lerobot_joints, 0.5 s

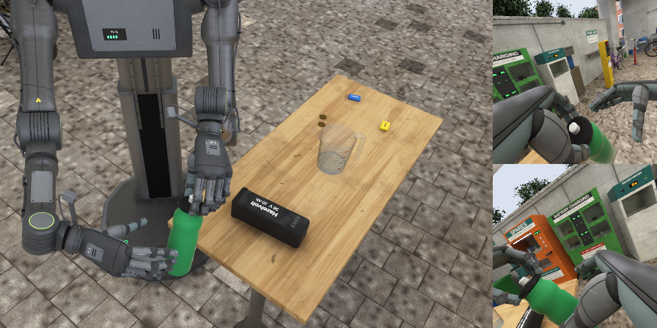R joints 55 4 41 82 -71 -11, 774 60 210, -43 80 -41, 85 52 11, 114, tips 18 -13 147, 25 123 149, 5 125 149, -15 125 145, -33 123 122. L joints 34 2 117 3 -93 28, 711 150 263, 31 -29 -91, -95 -19 -26, 53, tips 20 -21 148, 25 -92 149, 5 -90 149, -15 -83 145, -33 -86 130. Torso joints 887. Camera 1357 141 1042, -69 14 -71, 14 99 6
{"right_j1.pos": 55.1, "right_j2.pos": 4.4, "right_j3.pos": 41.5, "right_j4.pos": 82.0, "right_j5.pos": -70.8, "right_j6.pos": -11.1, "right_grip.pos": 100, "right_thumb_x.pos": 17.6, "right_thumb_y.pos": -13.1, "right_thumb_z.pos": 146.8, "right_index_x.pos": 25.2, "right_index_y.pos": 122.9, "right_index_z.pos": 148.8, "right_middle_x.pos": 4.7, "right_middle_y.pos": 124.6, "right_middle_z.pos": 149.2, "right_ring_x.pos": -14.8, "right_ring_y.pos": 125.3, "right_ring_z.pos": 145.0, "right_little_x.pos": -33.0, "right_little_y.pos": 123.0, "right_little_z.pos": 122.3, "left_j1.pos": 33.6, "left_j2.pos": 2.5, "left_j3.pos": 117.1, "left_j4.pos": 2.8, "left_j5.pos": -93.4, "left_j6.pos": 28.1, "left_grip.pos": 46, "left_thumb_x.pos": 20.0, "left_thumb_y.pos": -20.6, "left_thumb_z.pos": 147.8, "left_index_x.pos": 25.1, "left_index_y.pos": -92.1, "left_index_z.pos": 149.5, "left_middle_x.pos": 4.8, "left_middle_y.pos": -90.2, "left_middle_z.pos": 149.3, "left_ring_x.pos": -14.8, "left_ring_y.pos": -83.1, "left_ring_z.pos": 144.7, "left_little_x.pos": -33.2, "left_little_y.pos": -85.8, "left_little_z.pos": 129.7, "t1.pos": 887.5}

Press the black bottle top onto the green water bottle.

{"right_j1.pos": 55.9, "right_j2.pos": 5.2, "right_j3.pos": 40.4, "right_j4.pos": 82.8, "right_j5.pos": -71.2, "right_j6.pos": -11.5, "right_grip.pos": 100, "right_thumb_x.pos": 17.8, "right_thumb_y.pos": -12.4, "right_thumb_z.pos": 147.0, "right_index_x.pos": 25.2, "right_index_y.pos": 124.2, "right_index_z.pos": 148.4, "right_middle_x.pos": 4.8, "right_middle_y.pos": 124.3, "right_middle_z.pos": 149.2, "right_ring_x.pos": -14.7, "right_ring_y.pos": 125.5, "right_ring_z.pos": 145.0, "right_little_x.pos": -33.0, "right_little_y.pos": 123.1, "right_little_z.pos": 122.4, "left_j1.pos": 22.4, "left_j2.pos": 19.5, "left_j3.pos": 129.0, "left_j4.pos": 20.9, "left_j5.pos": -82.3, "left_j6.pos": 26.3, "left_grip.pos": 33, "left_thumb_x.pos": 23.6, "left_thumb_y.pos": -68.6, "left_thumb_z.pos": 131.8, "left_index_x.pos": 24.0, "left_index_y.pos": -62.4, "left_index_z.pos": 141.3, "left_middle_x.pos": 4.9, "left_middle_y.pos": -73.2, "left_middle_z.pos": 144.2, "left_ring_x.pos": -14.8, "left_ring_y.pos": -83.1, "left_ring_z.pos": 144.7, "left_little_x.pos": -33.1, "left_little_y.pos": -85.6, "left_little_z.pos": 129.7, "t1.pos": 887.6}
